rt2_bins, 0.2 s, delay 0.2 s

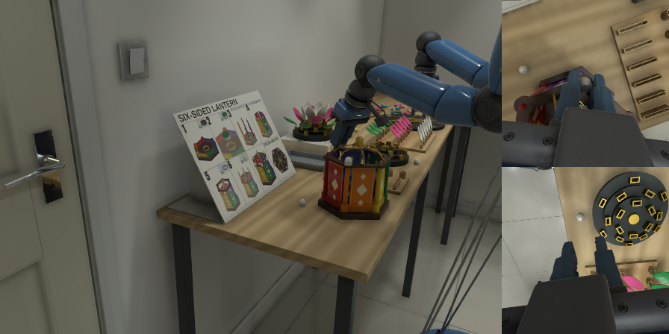R 339 -371 191, 0 1 -100, 100 8 0, 24. L 479 16 166, 36 -21 -91, -50 -87 0, 17. Base. Camera 126 1092 489, 48 -81 -34, -86 -51 0

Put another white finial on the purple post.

0 128 128 128 128 128 128 189 128 128 128 128 128 128 169 128 128 128
